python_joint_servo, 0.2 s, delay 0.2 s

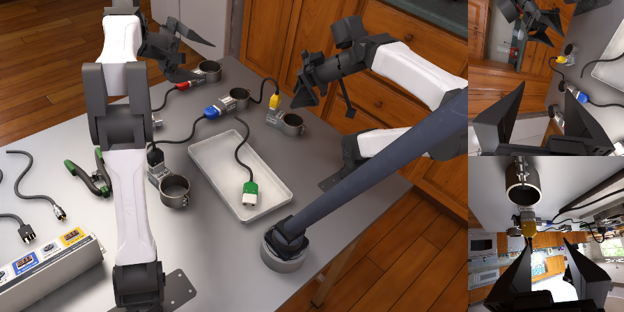R joints -12 -44 140 46 52 -39, 273 -260 934, 61 50 -61, -65 76 -2, 61. L joints 27 33 62 51 28 48, 394 -54 1045, -17 -91 -39, -12 41 -91, 75. Camera -234 371 1533, 52 -45 -73, -59 -80 7
right.servo_j([-0.207, -0.775, 2.439, 0.796, 0.910, -0.679])
right.gripper.move(0.061)
left.servo_j([0.467, 0.578, 1.080, 0.898, 0.484, 0.834])
left.gripper.move(0.075)

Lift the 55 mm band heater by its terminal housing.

right.servo_j([-0.201, -0.833, 2.659, 0.507, 1.030, -0.424])
left.servo_j([0.467, 0.577, 1.082, 0.883, 0.477, 0.871])
